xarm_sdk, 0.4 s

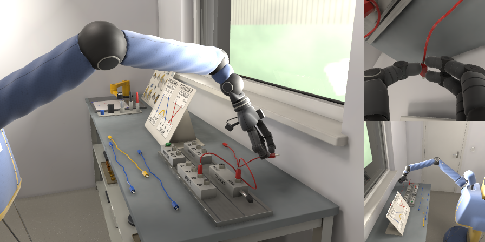R 1054 -268 115, 40 -29 -87, 53 85 -3, 5, tips 0 -16 159, 15 10 160, -15 13 161. Base. Camera 572 -1284 538, 18 95 -27, 98 -19 -1
arm.set_servo_cartesian([1054.0, -268.0, 114.8, -177.9, 29.6, 148.8])
arm.set_gripper_position(29)
arm.move_thumb(0.0, -16.2, 159.0)
arm.move_index(15.2, 10.1, 160.4)
arm.move_middle(-15.2, 13.1, 160.9)
base.move(0.0, 0.0, 0.0)

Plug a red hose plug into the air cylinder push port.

arm.set_servo_cartesian([1041.4, -213.3, 130.7, -156.1, 29.4, 190.0])
arm.set_gripper_position(0)
arm.move_thumb(0.0, -6.2, 153.0)
arm.move_index(15.2, 2.0, 155.5)
arm.move_middle(-15.2, 3.1, 155.9)
base.move(0.0, -0.1, 0.0)
